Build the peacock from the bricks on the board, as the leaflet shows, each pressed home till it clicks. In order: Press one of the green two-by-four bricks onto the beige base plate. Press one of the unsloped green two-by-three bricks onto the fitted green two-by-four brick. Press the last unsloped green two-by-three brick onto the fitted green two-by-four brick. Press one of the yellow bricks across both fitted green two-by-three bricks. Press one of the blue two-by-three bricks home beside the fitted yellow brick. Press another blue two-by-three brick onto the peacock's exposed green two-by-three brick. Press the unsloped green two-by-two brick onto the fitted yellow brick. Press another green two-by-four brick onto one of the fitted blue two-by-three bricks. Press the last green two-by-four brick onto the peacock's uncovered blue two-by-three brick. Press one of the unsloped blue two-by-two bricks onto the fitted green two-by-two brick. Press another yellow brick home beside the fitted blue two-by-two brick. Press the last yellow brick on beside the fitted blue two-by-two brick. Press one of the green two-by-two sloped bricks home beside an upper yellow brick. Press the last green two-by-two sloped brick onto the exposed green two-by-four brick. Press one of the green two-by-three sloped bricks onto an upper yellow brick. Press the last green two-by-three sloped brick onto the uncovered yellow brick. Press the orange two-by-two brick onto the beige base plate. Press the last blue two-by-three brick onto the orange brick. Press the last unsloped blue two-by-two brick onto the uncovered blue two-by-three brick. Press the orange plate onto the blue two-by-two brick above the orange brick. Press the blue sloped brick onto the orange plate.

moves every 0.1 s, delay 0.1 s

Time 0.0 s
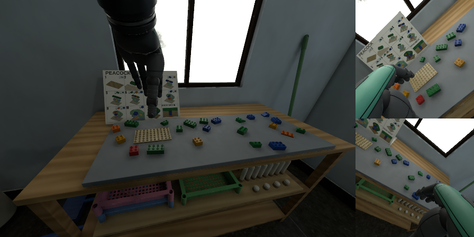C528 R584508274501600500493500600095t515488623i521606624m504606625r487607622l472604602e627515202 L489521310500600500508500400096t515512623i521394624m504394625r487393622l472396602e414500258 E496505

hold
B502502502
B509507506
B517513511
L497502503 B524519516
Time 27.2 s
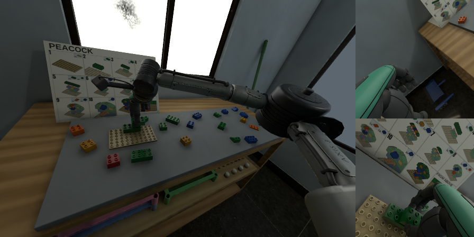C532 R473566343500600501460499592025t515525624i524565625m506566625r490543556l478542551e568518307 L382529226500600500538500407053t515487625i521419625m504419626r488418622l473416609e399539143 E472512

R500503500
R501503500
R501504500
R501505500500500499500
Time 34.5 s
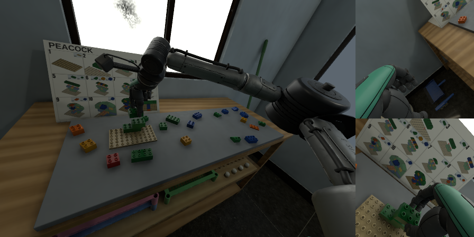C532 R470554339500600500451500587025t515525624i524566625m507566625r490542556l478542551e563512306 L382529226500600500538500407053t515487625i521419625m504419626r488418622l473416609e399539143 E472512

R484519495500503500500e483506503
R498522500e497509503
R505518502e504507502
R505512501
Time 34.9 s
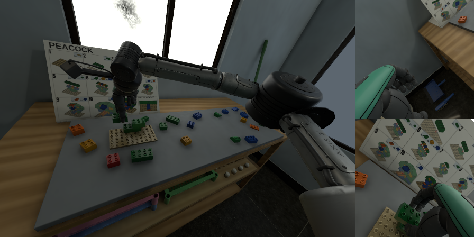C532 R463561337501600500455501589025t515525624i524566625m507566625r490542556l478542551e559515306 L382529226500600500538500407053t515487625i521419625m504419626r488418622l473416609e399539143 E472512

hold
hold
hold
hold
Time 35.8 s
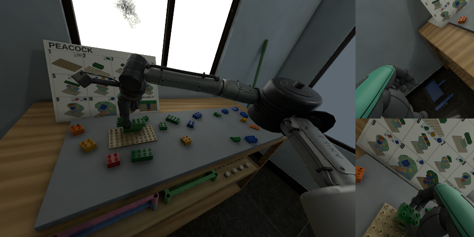C532 R466565339500600499456501590025t515525624i524566625m507566625r490542556l478542551e562516307 L382529226500600500538500407053t515487625i521419625m504419626r488418622l473416609e399539143 E472512

R501502500
R500502500
R500503500
R501504500
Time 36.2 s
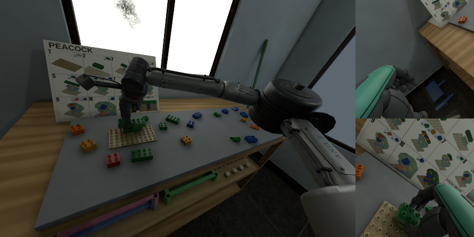C532 R466566339500600499456501590025t515525624i524566625m506566625r490543556l478542551e562517307 L382529226500600500538500407053t515487625i521419625m504419626r488418622l473416609e399539143 E472512

R501506500
R501508500500500499500
R501509500
R501509500
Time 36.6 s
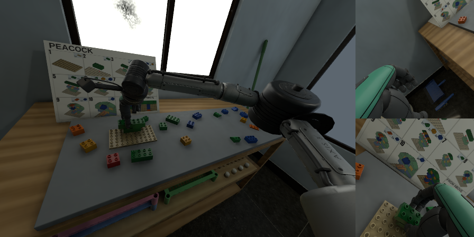C532 R466567339500600500456500590025t515525624i524566625m507566625r490543556l478542551e562518308 L382529226500600500538500407053t515487625i521419625m504419626r488418622l473416609e399539144 E472512

R501507500
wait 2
R501504500t501513497i499494498m500494498
R500501500500500500500t500501500i500499500m500499500
R500500500t500499500i500501500m500501500
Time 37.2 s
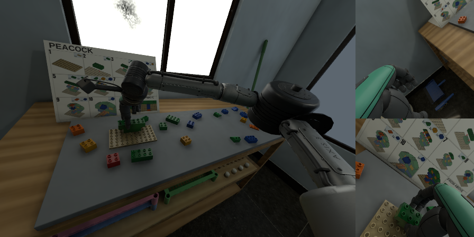C532 R466567339500600500456500590027t515524624i523566625m507566625r490543556l478542551e562518307 L382529226500600500538500407053t515487625i521419625m504419626r488418622l473416609e399539144 E472512

R500498500t500499500i500502500m500502500
R500491499t500499500i500502500m500502500
R501482499t500498500i500503500m500503500
R511476498500499500500t500492500i500509500m500508500r500500503l500498503e511489496
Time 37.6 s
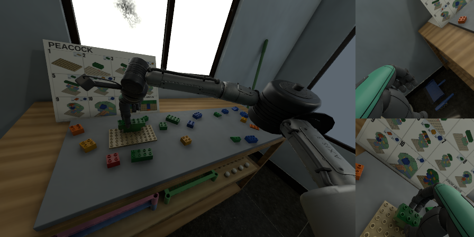C532 R467562339500600500455500590032t515521625i524569625m507569625r490543556l478542551e562516307 L382529226500600500538500407053t515487625i521419625m504419626r488418622l473416609e399539144 E472512

R525475498500498500500t500489500i500512500m500512500r500499504l500499503e525490494
R543484497500497500500t500492500i500510500r500497505l501498506e543498492
R557495497500496500500m500506500r500498505l500499503e556507487
R564502497500495500500r500500504e562515483
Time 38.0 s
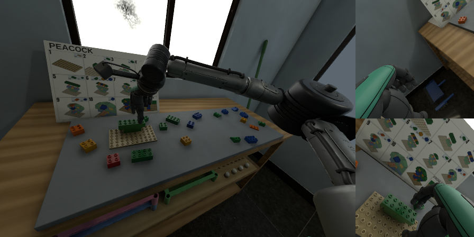C532 R483557338500600500452499588052t515513625i524580626m507580625r490540561l479540556e580516303 L382529226500600500538500407053t515487625i521419625m504419626r488418622l473416609e399539143 E472512

R566503496500495499500r500501503l500500502e561518476
R566505496499495499500r500500502e558521470
R564504496499495499500r500500502e553522465
R557508496499496499500l500500502e543522466
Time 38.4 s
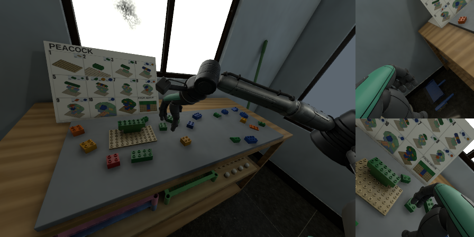C532 R511559336499600501445499584053t515512625i524581625m507581625r490541565l478540558e605525291 L382530226500600500538500407053t515487625i521419625m504419626r488418622l473416609e399539143 E472512

R545513497500497499500r500499501e532519470
R527514499e519512480
R512511500499499500500l501499501
R504506500
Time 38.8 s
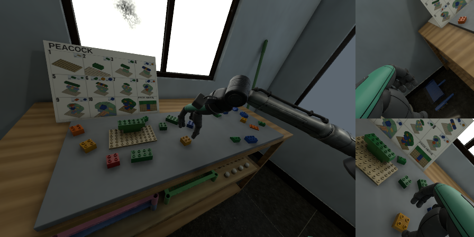C532 R524564336499600500443499582053t515512625i524581625m507581625r490540566l478540559e614530281 L382529226500600500538500407053t515487625i521419625m504419626r488418622l473416609e399539143 E472512

hold
R500500500
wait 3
R500500500
hold
hold
R501509499t500505500i500495500m500495500
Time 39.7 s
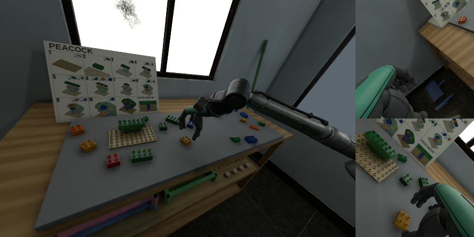C532 R524565336500600500443500582053t515512625i524581625m507581625r490540566l479539560e615531281 L382529226500600500538500407053t515487625i521419625m504419626r488418622l473416609e399539143 E472512

R501517498500499500500
R501521498t500505500i500495500
R501520500t500504500i500495500m500495500
R500513500t500504500i500495500m500495500
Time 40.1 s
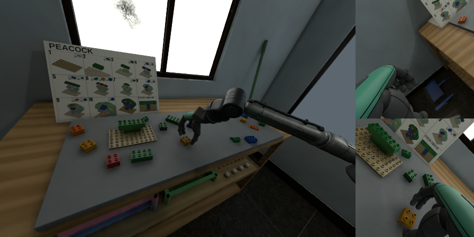C532 R524573335500600500442500581042t515517625i524575626m507575625r490540566l479539560e616532280 L382529226500600500538500407053t515487625i521419625m504419626r488418622l473416609e399539143 E472512

R500505500t500504500i500495500
Rt500504500i500494500m500495500
Rt500505500i500494500m500495500
Rt500505500i500494500
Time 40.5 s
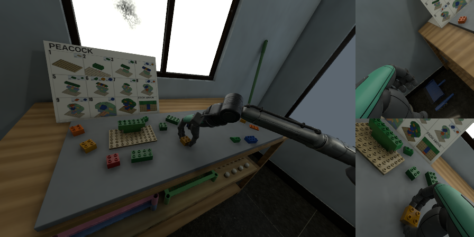C532 R524574335500600500442500581031t515522625i524568626m507569625r490540566l479539560e616533280 L382529226500600500538500407053t515487625i521419625m504419626r488418622l473416609e399539143 E472512

Rt500505500i500494500m500495500
Rt500500499i500499500m500498500
Rt501510498i499495499m499496499l500500499
Rt502520495i499491497m499493497r500500497l500500497
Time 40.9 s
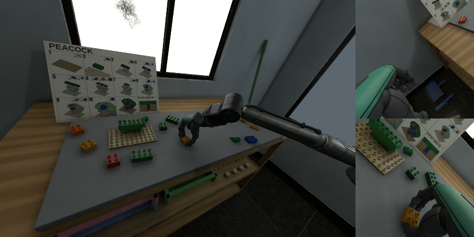C532 R524574335500600500442500581028t515522624i524566626m507567625r490540566l479539560e616533280 L382529226500600500538500407053t515487625i521419625m504419626r488418622l473416609e399539143 E472512

Rt502527492i498488496m499490496
R500499500i498487496r500500497l501500497
R499493500i498486495m500489495r500500497l501501497
R495486500r500500497
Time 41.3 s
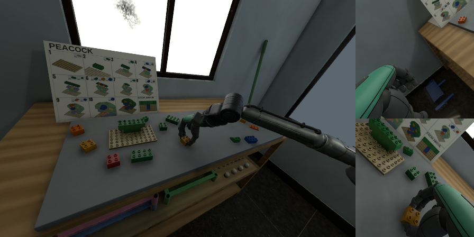C532 R524573335500600500442500581025t515525624i523566626m506566625r491540562l479539556e615532280 L382529226500600500538500407053t515487625i521419625m504419626r488418622l473416609e399539143 E472512

R484479501500502499500r500500497l500500498
R470475503500503499500i498487496m499489496r500500497l500500498
R455478505501504500500e467479533
R445483506501504500500e456475535
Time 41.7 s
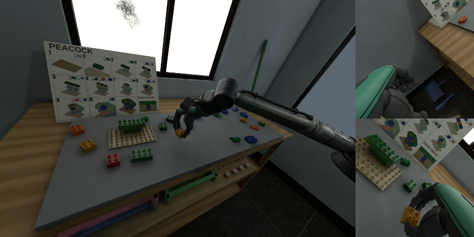C532 R512564337500600500445500584025t515525624i523565625m506566625r491540559l479540553e606526290 L382529226500600500538500407053t515487625i521419625m504419626r488418622l473416609e399539143 E472512

R441485506500505500500t503525492r499501498l500501498e448475534
R441485506500505500500e444478529
R441486506501505500500e442481523
R443487505501505500500r500502499l500501499e443483517
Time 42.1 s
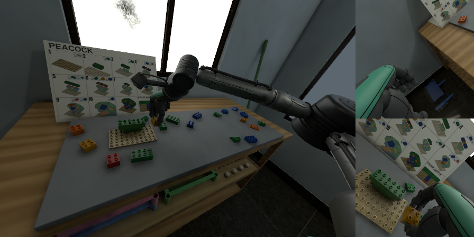C532 R487558339501600500452501587025t515525624i523566625m506566625r490540557l479541551e582516302 L382529226500600500538500407053t515487625i521419625m504419626r488418622l473416609e399539143 E472512

R452494504501504500500
R463501503501503501500
R479507502501502501500
R492508502
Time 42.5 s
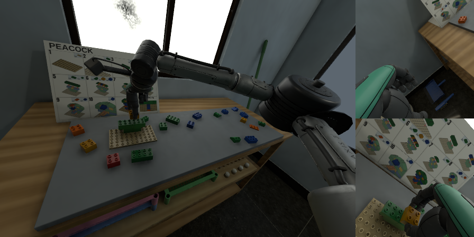C532 R471557341501600500456500590025t515525624i523566625m506566625r490542556l478542551e565514306 L382529226500600500538500407053t515487625i521419625m504419626r488418622l473416609e399539143 E472512

hold
hold
R500500499
hold
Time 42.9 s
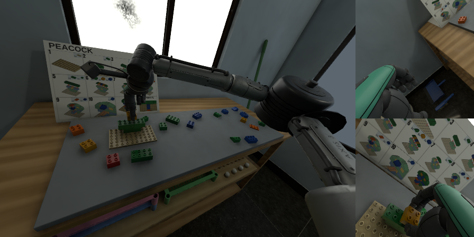C532 R470559341501600501456500590025t515525624i523566625m506566625r490542556l478542551e565514306 L382529226500600500538500407053t515487625i521419625m504419626r488418622l473416609e399539143 E472512

R500501500
R501504501499502501500
R502508501499503502500
R501508501
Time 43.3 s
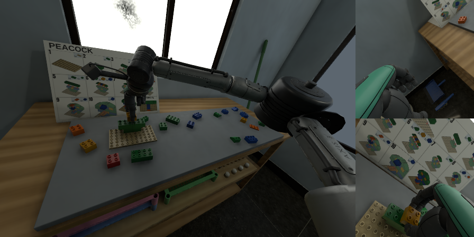C532 R470561341500600500458500591025t515525624i523566625m506566625r490542556l478542551e565515306 L382529226500600500538500407053t515487625i521419625m504419626r488418622l473416609e399539143 E472512

R501505500
R500503500
R500503500
R500504500
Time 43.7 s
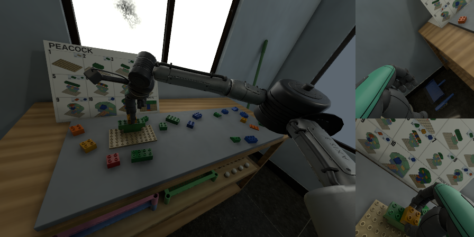C532 R470562341499600500458500591025t515525624i523566625m506566625r490542556l478542551e565516307 L382529226500600500538500407053t515487625i521419625m504419626r488418622l473416609e399539144 E472512

R501506500
R501509500
R501511500499500499500
hold
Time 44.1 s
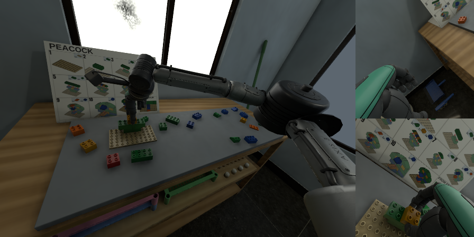C532 R470564342499600500458499591025t515525624i523565625m506566625r490542556l478542551e565517307 L382529226500600500538500407053t515487625i521419625m504419626r488418622l473416609e399539144 E472512

hold
R501505500t501513497i499493498m500494498
R500502500500500500500t500499500i500499500m500499500
R500501500i500501500m500501500
R501499500t500499500i500502500m500502500
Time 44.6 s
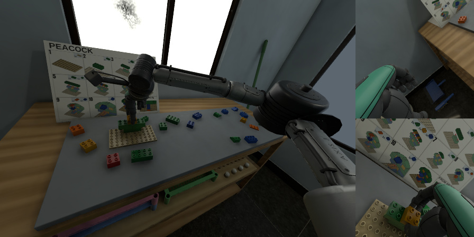C532 R470563341499600500458499591028t515523624i523566626m506567625r490542556l478542551e565517307 L382529226500600500538500407053t515487625i521419625m504419626r488418622l473416609e399539143 E472512

R503492500t500499500i500503500m500503500e503494498
R507485500t500498500i500503500m500503500e506492497
R522483502500501500500t500492500i500509500m500508500r500499504l500500502e520494495
R540486503500502500500t500490500i500512500m500512500l500499503e536498493
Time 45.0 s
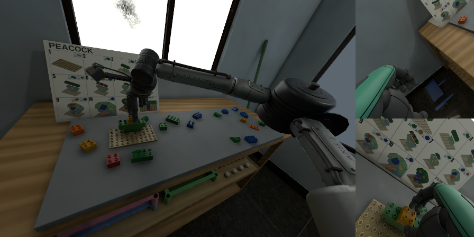C532 R475559342499600500459499591035t515520624i523571626m506571625r490542557l478542551e570515306 L382529226500600500538500407053t515487625i521419625m504419626r488418622l473416609e399539144 E472512

R556494505500502500500r500497505l501498506e549506488
R565500506500502500500t500496500r500499505e556511481
R569503506500502500500r500500504l500500503
R569504506499502499500r500501503l500500502
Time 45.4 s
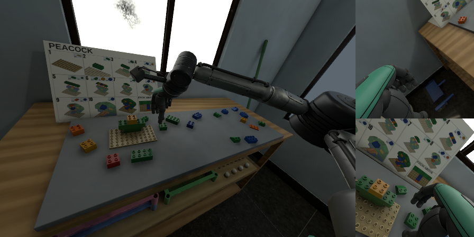C532 R504558344498600501462498593053t515512624i523581626m506581625r490540564l479540557e593519298 L382529226500600500538500407053t515487625i521419625m504419626r488418622l473416609e399539143 E472512

R569504506499503499500r500500502l500500502
R570505506499503499500r500500502
R570505506500502499500
R569505505500502499500l500499501
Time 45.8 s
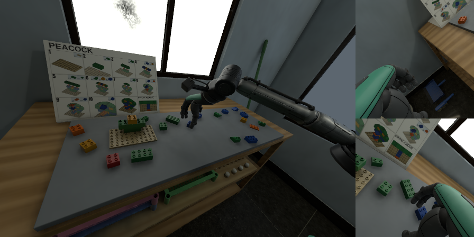C532 R531560347499600501465499594053t515512624i523581626m506581625r490540566l479540559e613529283 L382529226500600500538500407053t515487625i521419625m504419626r488418622l473416609e399539143 E472512

R569504505499503499500
R569504505499503499500
R569504506500503499500e518519464
R569505506500503499500e512519467
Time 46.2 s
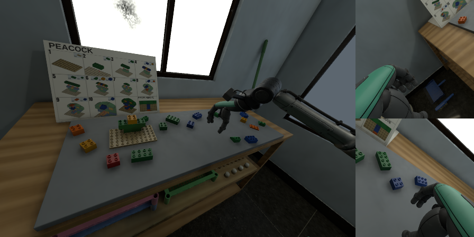C532 R560561349499600501469499595053t515512624i523581626m506581625r490540566l478539560e624537266 L382529226500600500538500407053t515487625i521419625m504419626r488418622l473416609e399539144 E472512

R568505505e509517473
R568503505500502499500e507512476
R567505505499503499500e505511480
R562504505500503499500
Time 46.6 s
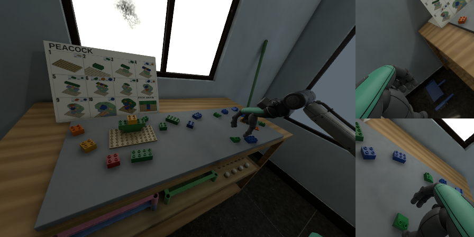C532 R589564352499600500472500596053t515512624i523581626m506581625r490540566l478539560e627544256 L382529226500600500538500407053t515487625i521419625m504419626r488418622l473416609e399539144 E472512

R546503503500502499500
R529501502
R514500501
hold
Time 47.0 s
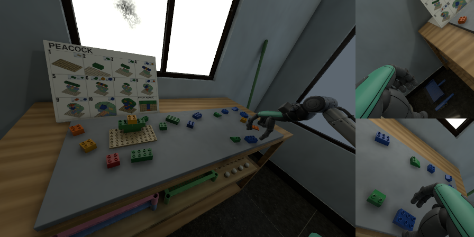C532 R604565353500600500474500596053t515512624i523581626m506581625r490540566l478539560e628544253 L382529226500600500538500407053t515487625i521419625m504419626r488418622l473416609e399539144 E472512

hold
hold
R497508500t500505500i500495500m500496500
R494516501500499500500
R496521501t500505500i500495500m500495500
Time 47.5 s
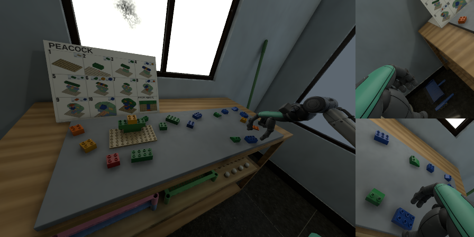C532 R603567353500600500474500596049t515514624i523579626m506580625r490540566l478539560e628545253 L382529226500600500538500407053t515487625i521419625m504419626r488418622l473416609e399539144 E472512

R498520500500499500500t500504500i500495500m500496500e500505496
R500513499t500504500i500494500m500496500
Rt500504500i500494500m500496501
R500501500t500504500i500494500m500496501
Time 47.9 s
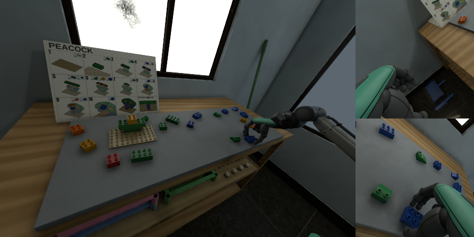C532 R602574353500600500473500596038t515519624i523572626m506574625r490540566l478539560e628546251 L382529226500600500538500407053t515487625i521419625m504419626r488418622l473416609e399539143 E472512

R500500500t500504500i500494500m500495500
Rt500504500i500494500m500494500
Rt500505500i500494500m500494500
Rt500499500i500499500m500495500
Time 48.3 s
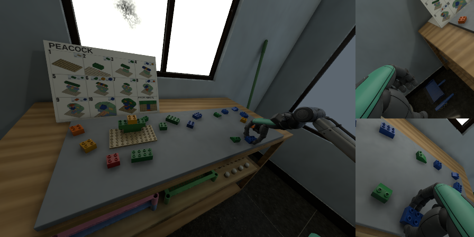C532 R602574353500600500473500596029t515522625i524566626m506568626r490540566l478539560e628546251 L382529226500600500538500407053t515487625i521419625m504419626r488418622l473416609e399539143 E472512

Rt500502499i500497499m500499499
Rt501511498i499493498m500496498r500500499l501501499
Rt502522495i499489497m500493497r500500497l501500497
R500498500t503528492i498487496m499489496
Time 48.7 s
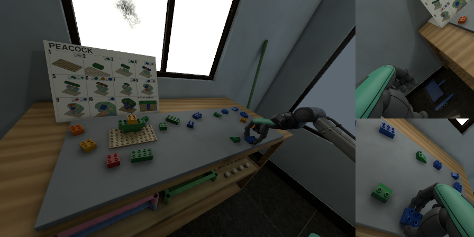C532 R602574353500600500473500596027t515523624i524565626m506566625r490540565l479539559e628546251 L382529226500600500538500407053t515487625i521419625m504419626r488418622l473416609e399539143 E472512

R498493500t503526492r500500497l501500497
R494487500i498485495m499488495r500500497l501500497
R481482499500499500500
R466480498r500500497l500500498
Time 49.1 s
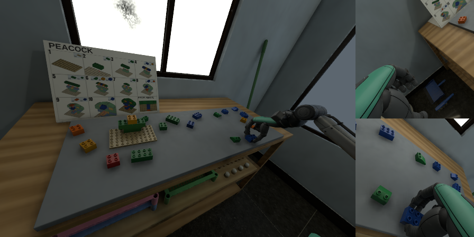C532 R600571353500600500473500596025t515524624i524565626m506566625r490540561l480539555e628545253 L382529226500600500538500407053t515487625i521419625m504419626r488418622l473416609e399539143 E472512

R451485498500498500500m500489496r500500497l500500498
R441492497500497500500e495493519
R436496497500497500500
R435496497500498500500r499501498l500501499
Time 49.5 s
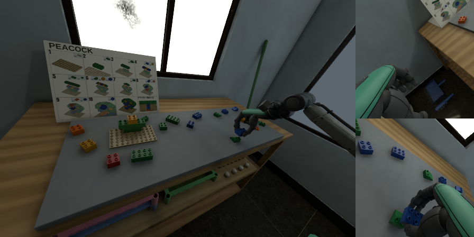C532 R575565352501600500469500595025t515524624i525565626m506566625r491540558l479539553e626541261 L382529226500600500538500407053t515487625i521419625m504419626r488418622l473416609e399539144 E472512

R435495496500497500500
R436495496500497501500
R436496496500497501500r500501499l500501499
R436496497500497500500
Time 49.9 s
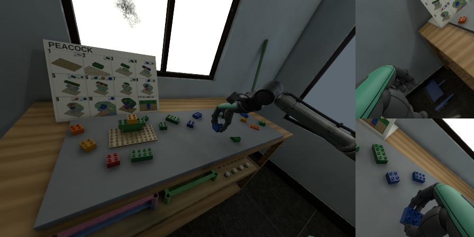C532 R551563350501600500466500594025t515524624i525565626m506566625r490541557l479540552e619533275 L382529226500600500538500407053t515487625i521419625m504419626r488418622l473416609e399539144 E472512

R435496496500497500500e472479538
R435495496500498501500r500502499l500501499e469477536
R436495496500498501500e463478535
R437496496500497500500e459481533
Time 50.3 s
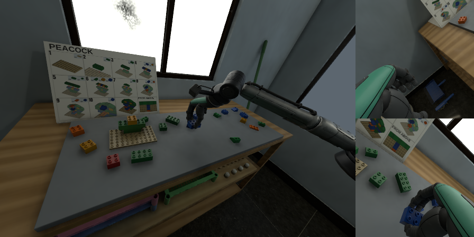C532 R522562349501600500462501593025t515524624i525565626m506566625r490542556l478541551e604525291 L382530226500600500538500407053t515487625i521419625m504419626r488418622l473416609e399539144 E472512

R436496497500497500500e455482529
R436495496501497501500e452483525
R439496495501498501500e452485521
R445496496501498501500
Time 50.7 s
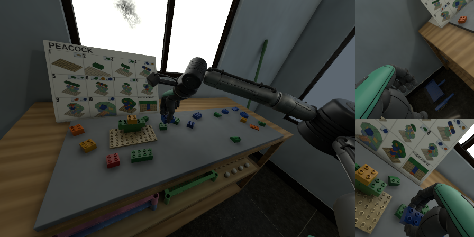C532 R495560347501600499459501591025t515524624i525565626m506566625r490543556l478542551e584517302 L382529226500600500538500407053t515487625i521419625m504419626r488418622l473416609e399539143 E472512

R459496497500498501500
R474498499
R489499500
hold
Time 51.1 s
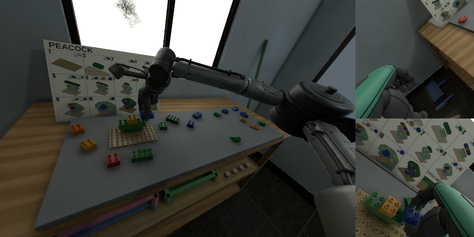C532 R479559346501600499457501590025t515524624i525565626m506566625r490543556l478542551e573515305 L382529226500600500538500407053t515487625i521419625m504419626r488418622l473416609e399539143 E472512

hold
hold
R498502499500504501500
R496504498500507501500
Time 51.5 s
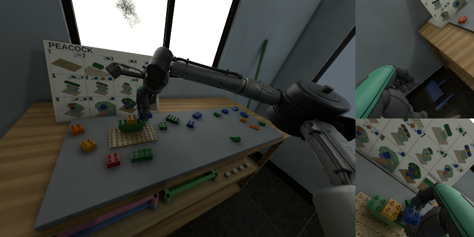C532 R479559346500600499458501591025t515524624i525565626m506566625r490543556l478542551e572515305 L382529226500600500538500407053t515487625i521419625m504419626r488418622l473416609e399539144 E472512

R496504497500505501500
R497504498
R499504499
R500503500
